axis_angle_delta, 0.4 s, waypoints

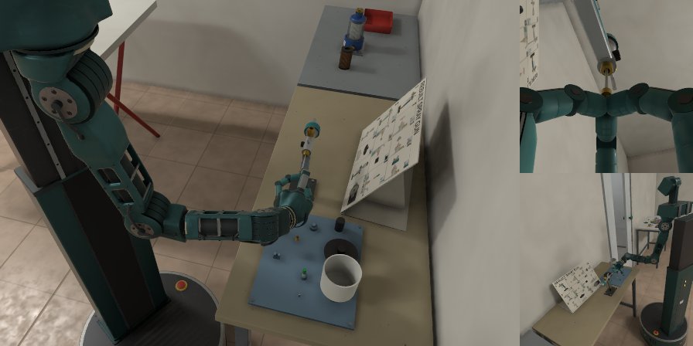R 266 432 966, -51 86 0, -57 -34 74, 0, tips 0 -8 137, 7 4 138, -7 4 138. Base. Camera 718 -205 1735, -49 52 -70, 71 70 2

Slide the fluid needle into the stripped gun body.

position: -1.4 2.5 0.1; rotation: -0.45 0.87 0.17 0.1; gripper: 0.1; thumb: 0.0 0.5 -0.3; index: -0.7 -0.4 -0.5; middle: 0.7 -0.4 -0.5
base: 0.0 0.0 0.0
